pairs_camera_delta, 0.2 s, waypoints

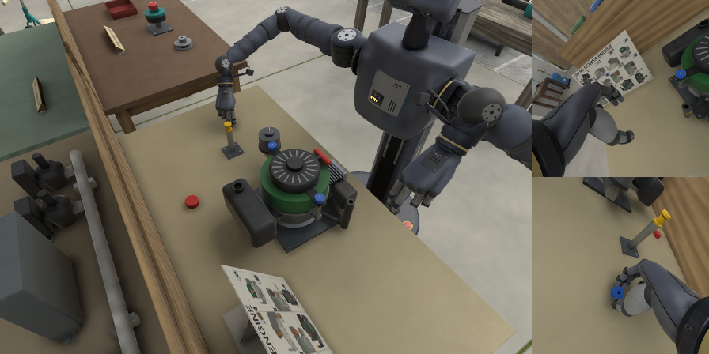R -142 -242 1342, 4 65 76, 1 76 -65, 21, tips 15 28 124, 24 63 125, 6 64 125, -10 40 65, -21 39 59. L 302 44 688, 5 64 77, 79 -49 36, 63, tips 15 -8 124, 24 -85 125, 6 -85 125, -10 -40 66, -21 -39 60. Base. Camera 1639, -4 -65 -76

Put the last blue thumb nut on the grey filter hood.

R: position x=+0 y=-1 z=-1 grip=-16 thumb thumb_x=+2 thumb_y=+18 thumb_z=-4 index index_x=-2 index_y=-7 index_z=-2 middle middle_x=+0 middle_y=-7 middle_z=-2 ring ring_x=+0 ring_y=+0 ring_z=-2 little little_x=+1 little_y=+0 little_z=-3 | L: position x=+0 y=+0 z=+0 thumb thumb_x=+0 thumb_y=+0 thumb_z=+0 index index_x=+0 index_y=+0 index_z=+0 middle middle_x=+0 middle_y=-1 middle_z=+0 ring ring_x=+0 ring_y=+0 ring_z=+0 little little_x=+0 little_y=+0 little_z=+0
